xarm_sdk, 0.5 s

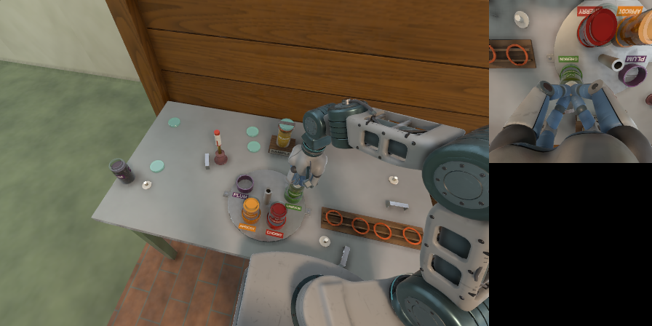R 412 87 131, 0 0 -100, 71 70 0, 5, tips 0 -10 157, 12 0 157, 0 14 157, -12 0 157. Base. Camera 10 180 757, 56 13 -82, 23 -97 0
arm.set_servo_cartesian([412.2, 87.2, 131.4, -180.0, -0.2, 134.8])
arm.set_gripper_position(28)
arm.move_thumb(0.0, -10.5, 157.3)
arm.move_index(12.2, 0.0, 156.9)
arm.move_middle(0.0, 13.9, 157.2)
arm.move_ring(-12.2, 0.0, 156.9)
base.move(0.0, 0.0, 0.0)

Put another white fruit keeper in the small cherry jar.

arm.set_servo_cartesian([410.1, 101.9, 151.7, -180.0, -0.2, 134.8])
arm.set_gripper_position(160)
arm.move_thumb(0.0, -24.7, 157.5)
arm.move_index(24.5, 0.0, 157.0)
arm.move_middle(0.0, 24.6, 157.1)
arm.move_ring(-24.0, 0.0, 157.1)
